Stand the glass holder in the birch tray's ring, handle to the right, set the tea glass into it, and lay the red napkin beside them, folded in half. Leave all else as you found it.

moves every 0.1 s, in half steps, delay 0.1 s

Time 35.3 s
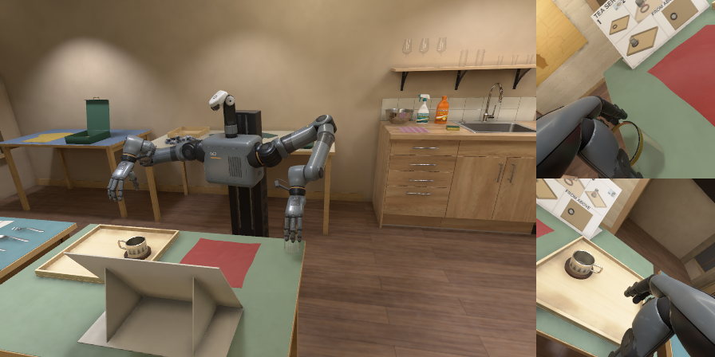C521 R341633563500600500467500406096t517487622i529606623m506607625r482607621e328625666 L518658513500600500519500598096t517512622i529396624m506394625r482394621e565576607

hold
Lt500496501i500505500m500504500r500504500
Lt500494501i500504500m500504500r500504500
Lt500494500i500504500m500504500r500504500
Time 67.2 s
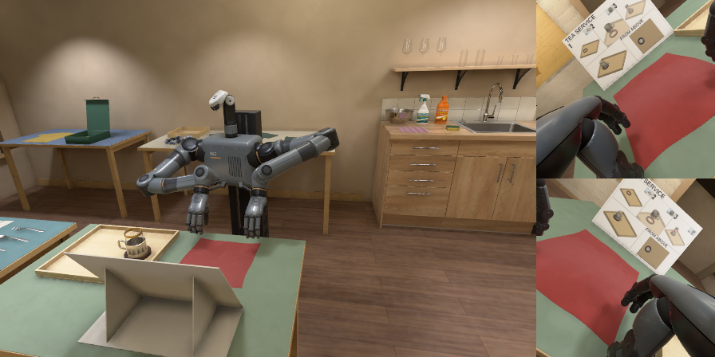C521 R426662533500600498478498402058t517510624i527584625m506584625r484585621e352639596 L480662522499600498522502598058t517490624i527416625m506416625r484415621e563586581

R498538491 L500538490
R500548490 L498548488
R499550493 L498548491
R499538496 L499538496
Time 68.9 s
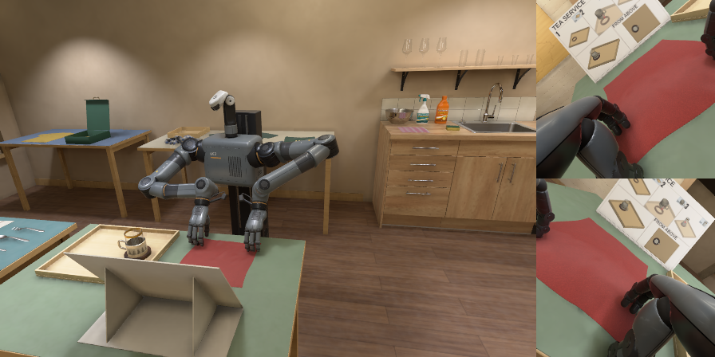C521 R426675532500600498478498402053t516511623i527581624m506580624r484581621e352643599 L479676520499600499522501598054t516489624i527418625m506420625r484419621e562592574

Rt501505500i500495500m500495500r500495500 Lt500495500i500505500m500505500r500505500
Ri500495500m500495500r500495500 Li500505500m500505500r500505500
Ri500495500m500495500r500495500 Li500505500m500505500r501506500
Rt501506500i500495500m500495500r500495500 Lt501495500i500505500m500505500r501506500
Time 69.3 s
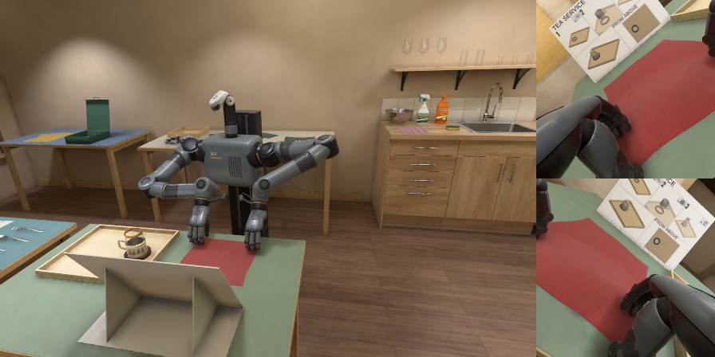C521 R427675532500600498478498402047t516511623i526575625m506575624r485575621e352643599 L479676520499600499522501598047t516489624i526425625m506426625r485426621e562592574

Ri500495500m500495500r500495500 Lt501494500i500505500m500505500r501506500
Ri500495500m500496500r500495500 Li500505500m500505500r501506500
Rt501507500i500495500m500496500r500494500 Lt501499500i500505500m500505500r501506500
Ri500495500m500496500r500494500 Li500505500m500505500r501506499
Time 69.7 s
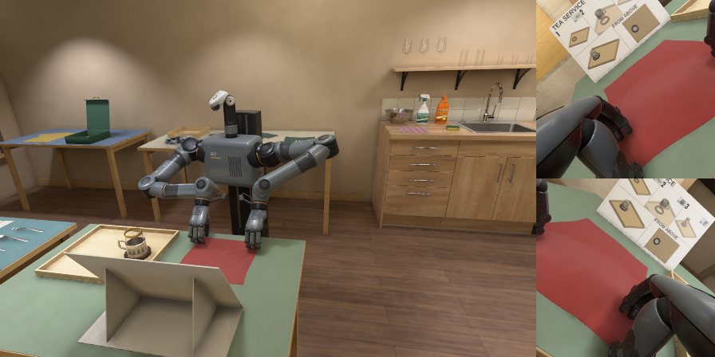C521 R427675532500600498478498402041t516512624i526569625m506569624r486568621e352643599 L479676520499600499522501598041t516489624i526431625m506432625r486433621e562592574

Rt501507500i500495500m500496500r500494500 Li500505500m500505500r501506499
Rt501508500i500495500m500496500r501494500 Li500505500m500505500r501506500
Ri500495500m500496500r501494500 Li500505500m500505500
Rt501508500i500495500m500496500r501494500 Li499505500m500505500r500505500
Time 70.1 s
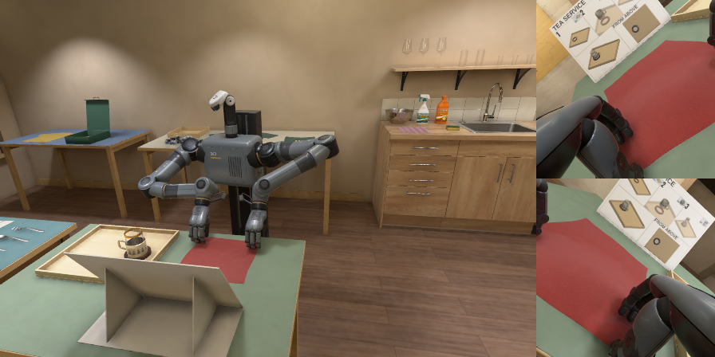C521 R427675532500600498478498402034t516514624i525564625m506564624r486561621e352643599 L479676520499600499522502598036t516490623i525436625m506438625r486440621e562592574

Rt501509500i500495500m500496500r501494500 Li499505500m500505500r501506500
Rt501509500i499495500m500496500r501494500 Li499506500m500505500
Rt501510500i499494500m500495501r501494500 Li499506500m500505500r500505500
Rt501511499i499494499m500495500r501494499 Li499506500m500505500r501506500
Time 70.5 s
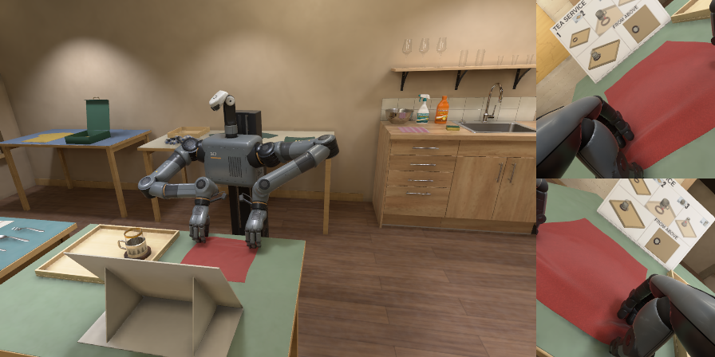C521 R427675532501600498478499402026t516516624i524558625m506559625r487553622e352643599 L479676520499600498522502598031t516490623i524442625m506444625r487447621e562592574

Rt501512500i499494500m500495500r501494499 Li499507499m500505500r501506500
Rt501512499i499494500m500494500 Li499507499m500505500
Rt501512499i500495500m500495500 Li499506499m500505500
Rt501513499i499494499m500494500 Lt500491500i500501500m500501500
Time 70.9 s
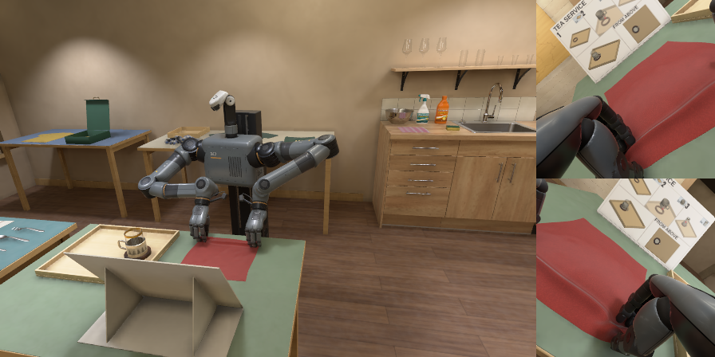C521 R427675532501600499478499402013t516523624i524551625m506552625r487547621e352643599 L479676520499600498522502598023t517489623i524450625m506450624r487452621e562592574

Rt501511499m500495500 Lt501486499i500502499m500501499
Rt501511499 Lt501482499i500504499m500501499
Rt501510499 L502510496499500498500
Rt501510499 Lt501487499i500504499m500503500
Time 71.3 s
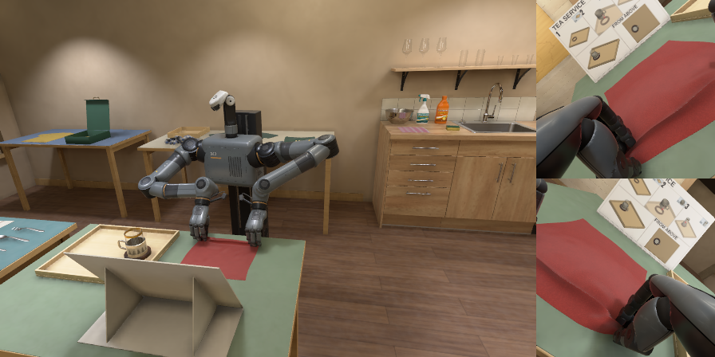C521 R427675532500600498478498402001t516530624i524548624m506548625r487547621e352643599 L479676520499600499522501598011t517480623i523453624m506452623r487452621e562592574

Rt501510499 Lt501488499i500504499m500503500
Rt501510499
Rt501511499i500502501 Lt501490499
Rt501509498i500499500m500498499
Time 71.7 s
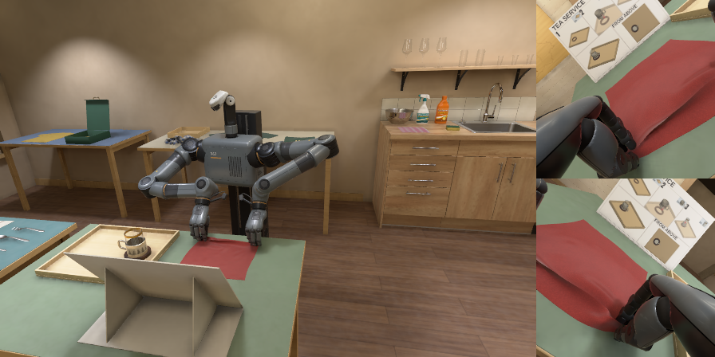C521 R427675532500600498478498402000t516533625i524549625m506549625r487547621e352643599 L479676520500600499522501598003t517474623i523456623m506455624r487452621e562592574

Rt502513496i500495498m500496498 L501510494
Rt502514496i499493498
hold
hold
R497496497501500502500 L499492496t501493499
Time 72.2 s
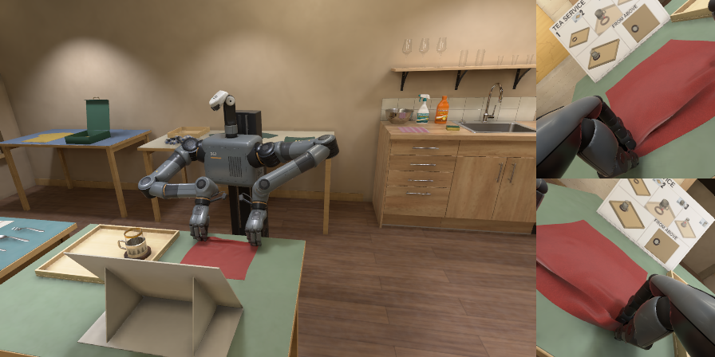C521 R427675532500600498478498402000t516533625i524547624m506549625r487547621e352643599 L479676520500600499522502598002t517473623i523456623m506454624r487452621e562592574

R499480496 L499472496
R501460494 L496454495
R502444496 L496440498t501494498
R501426492 L495426494
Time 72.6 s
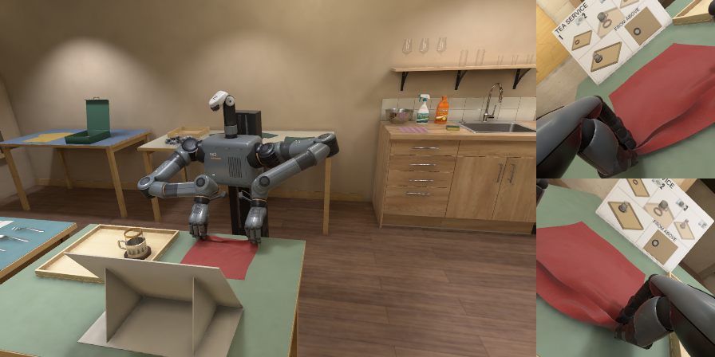C521 R426669531500600499478499402000t516534625i524547624m506549626r487547621e352640596 L479669519500600498522502598000t517471623i523455623m506454624r487452621e562589576

R499412486 L496412485
R496406483e506454472 L496406483
R495404481 L496404483
R495402481e503434472 L496402483
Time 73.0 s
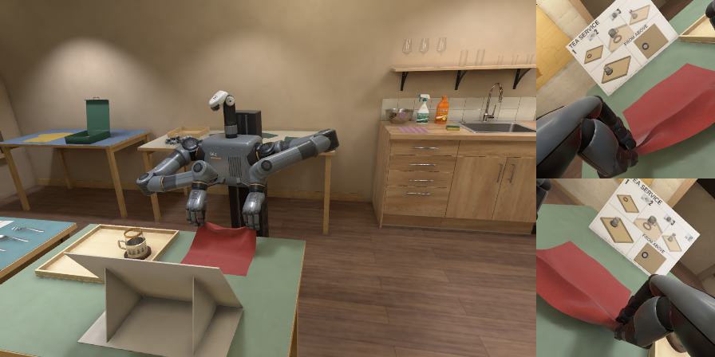C521 R426650528500600499478499402000t516534625i524547624m506549626r487547621e354631590 L478650516500600498522502598000t517471623i523455623m506454624r487452621e563585580

R495402481e497410474 L496400483
R495400481e495400481 L496402483
R495400481e496396488 L496402483
R495402481 L496404483
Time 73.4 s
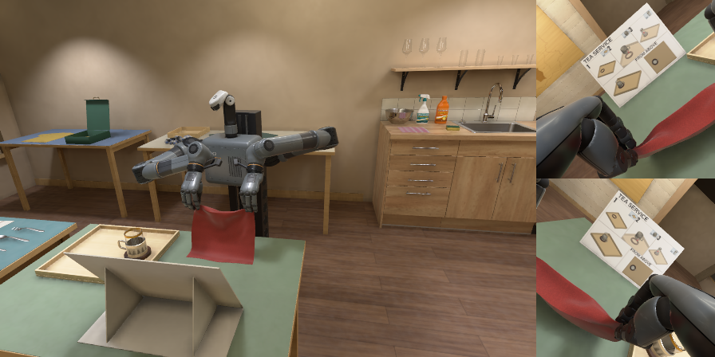C521 R425628524500600499479499402000t516534625i524548624m506549626r487547621e353611586 L477628512500600498522502598000t517471623i523455623m506454624r487452621e562583579

R495402481e506410498 L496404483
R498402481e510414500 L495402481
R495402481e514414504 L496402483e477490465
R496402483e519426505 L496402483e474488465
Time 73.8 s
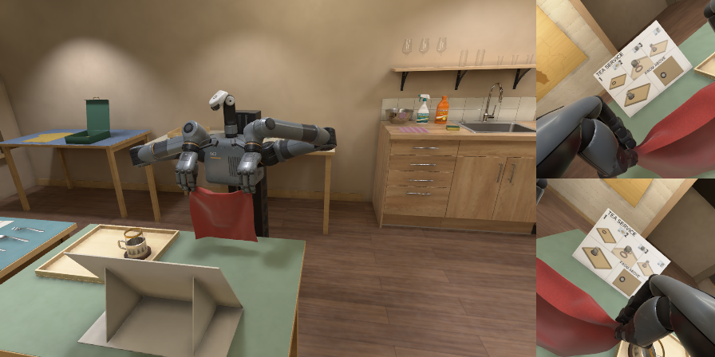C521 R425607520500600499479499402000t516534625i524548624m506549626r487547621e356593586 L476607508500600498522502598000t517471623i523455623m506454624r487452621e558583572

R495400481e526440500 L495402484t500495499
R496404483e530446499 L495406484
R496410483e528434509 L496410483
R496428485e524444511 L497426487
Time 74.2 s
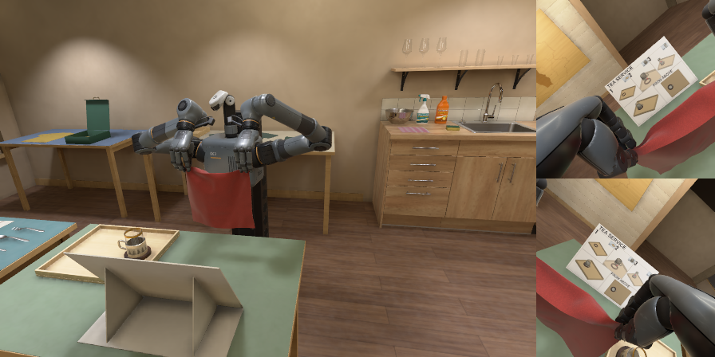C521 R424588516500600499479499402000t516534625i524548624m506549626r487547621e360583586 L475589505500600498522502598000t517471623i523455623m506454624r487452621e552580566

R495448491 L498446491
R499472496 L499474496500500500500
L499492498
hold
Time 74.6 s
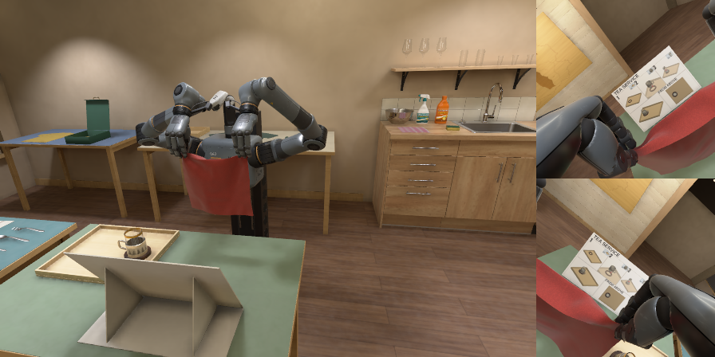C521 R423576514500600499479499402000t516534625i524548624m506549626r487547621e365574587 L475577503500600498522502598000t517471623i523455623m506454624r487452621e547578561

hold
R498500501
hold
hold
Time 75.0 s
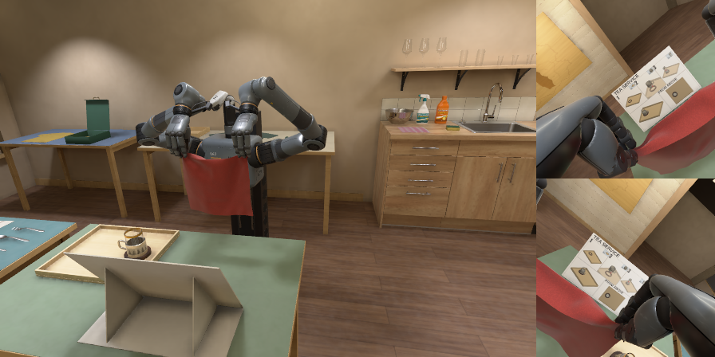C521 R423576514500600499479499402000t516534625i524548624m506549626r487547621e365574587 L475576503500600498522502598000t517471623i523455623m506454624r487452621e547578561

hold
hold
L500500500
hold
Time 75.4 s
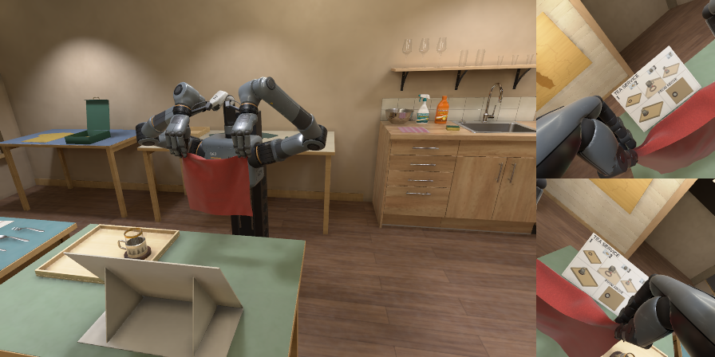C521 R423577514500600499479499402000t516534625i524548624m506549626r487547621e365574587 L475577503500600498522502598000t517471623i523455623m506454624r487452621e547578561

hold
hold
hold
hold
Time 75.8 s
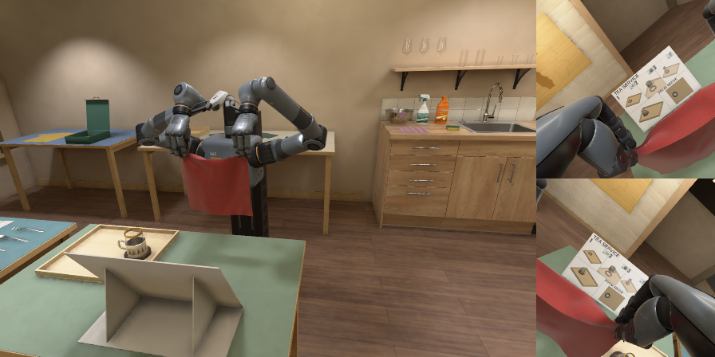C521 R423577514500600499479499402000t516534625i524548624m506549626r487547621e365574587 L475577503500600498522502598000t517471623i523455623m506454624r487452621e547578561

hold
hold
hold
hold
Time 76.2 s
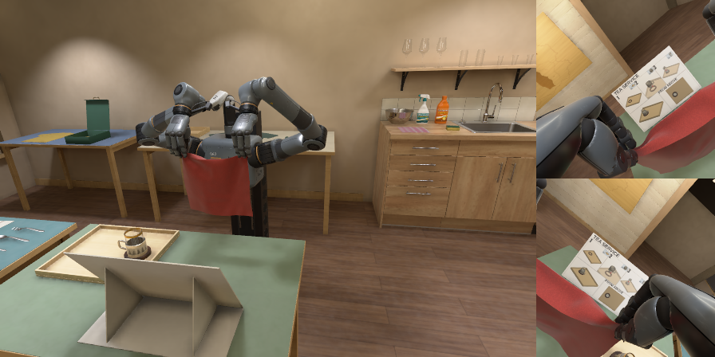C521 R423577514500600499479499402000t516534625i524548624m506549626r487547621e365574587 L475577503500600498522502598000t517471623i523455623m506454624r487452621e547578561

hold
hold
B501500498
B505500491
B511500480
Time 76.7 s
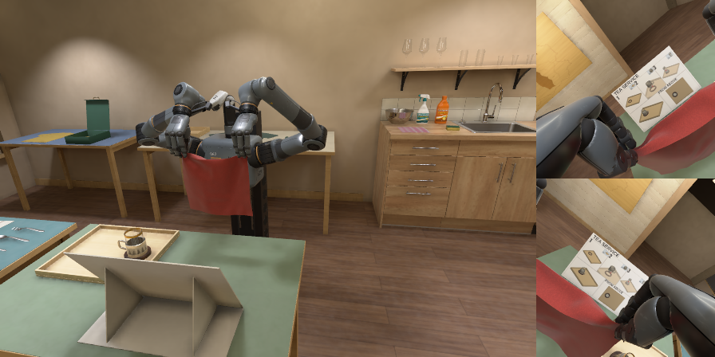C521 R422576514500600498478498402000t516534625i524548624m506549626r487547621e364574587 L474576502500600498522502597000t517471623i523455623m506454624r487452621e546578559

B518499466
R492504496 L492504494 B524499454
B530498445
L493500498 B534498439
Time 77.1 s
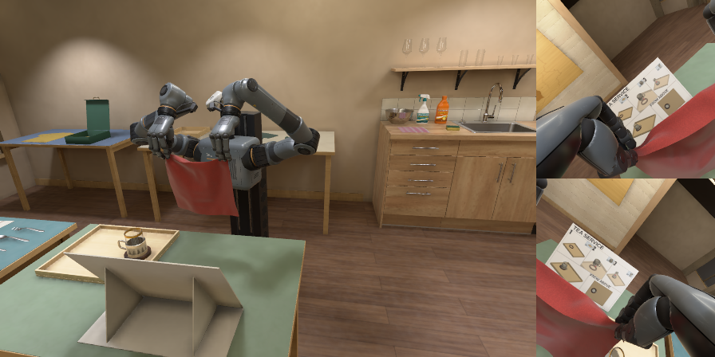C521 R401577510500600499466499406000t516534625i524548624m506549626r487547621e353574590 L451577491499600498535502594000t517471623i523455623m506454624r487452621e530578539

R497500500500502500500 B538498432
B541497428
B543497423
R496500501 L496500501 B543497423
